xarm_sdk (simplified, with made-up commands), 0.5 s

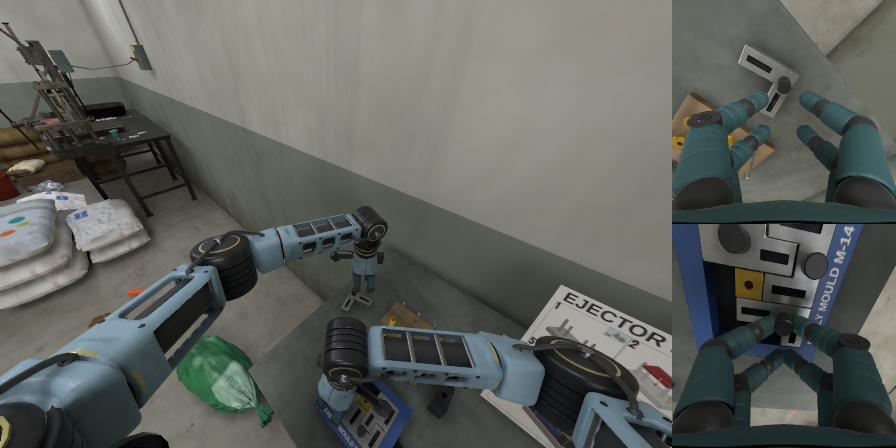R 276 53 54, -2 3 -100, -94 33 3, 9, tips 19 -13 130, 19 13 130, -19 5 130, -19 -5 130. L 550 57 79, 0 0 -100, 97 24 0, 27, tips 19 21 131, 19 -22 131, -19 -21 131, -19 21 131. Base. Camera 137 23 624, 76 20 -62, 26 -97 0
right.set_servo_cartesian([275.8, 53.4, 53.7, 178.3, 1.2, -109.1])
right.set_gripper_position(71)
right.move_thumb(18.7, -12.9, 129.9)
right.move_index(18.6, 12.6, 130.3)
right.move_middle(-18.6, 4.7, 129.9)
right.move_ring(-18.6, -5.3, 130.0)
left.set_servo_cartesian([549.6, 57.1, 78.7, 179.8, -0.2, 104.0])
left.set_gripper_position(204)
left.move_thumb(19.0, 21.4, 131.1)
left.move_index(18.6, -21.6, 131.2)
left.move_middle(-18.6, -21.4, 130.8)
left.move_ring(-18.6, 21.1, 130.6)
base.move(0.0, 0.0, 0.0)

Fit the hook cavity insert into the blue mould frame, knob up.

right.set_servo_cartesian([276.0, 53.4, 57.1, 178.3, 1.2, -109.1])
right.set_gripper_position(238)
right.move_thumb(18.7, -23.9, 131.1)
right.move_index(18.6, 23.8, 130.7)
right.move_middle(-18.6, 19.8, 130.4)
right.move_ring(-18.6, -20.3, 130.5)
left.set_servo_cartesian([548.9, 58.4, 43.7, 180.0, 0.1, 104.1])
left.set_gripper_position(89)
left.move_thumb(19.0, 12.8, 131.2)
left.move_index(18.6, -13.5, 131.2)
left.move_middle(-18.6, -15.0, 130.8)
left.move_ring(-18.6, 14.7, 130.6)
base.move(-0.2, 0.0, 0.0)
